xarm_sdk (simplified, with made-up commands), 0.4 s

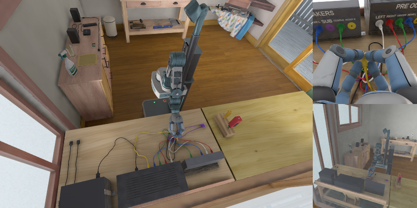R 121 624 115, 11 85 -51, 66 -45 -61, 18, tips 0 -17 156, 13 0 155, 0 20 156, -20 0 156. Base. Camera 417 966 1083, -18 -54 -82, -97 22 7
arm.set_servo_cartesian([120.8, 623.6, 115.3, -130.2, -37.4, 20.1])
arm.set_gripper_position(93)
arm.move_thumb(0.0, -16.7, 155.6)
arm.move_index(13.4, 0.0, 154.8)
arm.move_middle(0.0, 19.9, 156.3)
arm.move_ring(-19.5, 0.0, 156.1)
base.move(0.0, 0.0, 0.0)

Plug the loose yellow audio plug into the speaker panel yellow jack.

arm.set_servo_cartesian([120.7, 623.5, 115.2, -130.2, -37.4, 20.1])
arm.set_gripper_position(13)
arm.move_index(13.2, 0.0, 154.7)
arm.move_middle(0.0, 15.2, 155.0)
arm.move_ring(-14.8, 0.0, 154.0)
base.move(-16.0, 0.0, 0.0)
